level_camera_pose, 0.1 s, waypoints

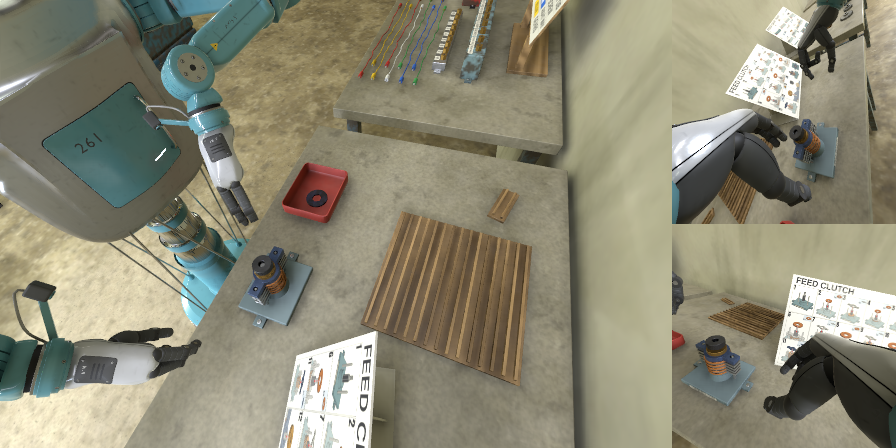R -296 486 115, 19 86 47, 94 -1 -35, 25, tips 15 19 124, 15 75 125, 6 43 74. L -220 437 352, 0 100 0, -44 0 90, 73, tips 15 -3 125, 21 -91 126, 4 -91 125. Base. Camera 638, -7 83 55, 100 9 0
R426621279519586547594499465025t500500500i500500500m500500500 L445609338500600500456500590073t500500500i500500500m500500500 B500500500

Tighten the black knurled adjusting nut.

R426621279519587546594498465025i500501500 L442607346500600500430500571073t500501500i500499500 B500500501
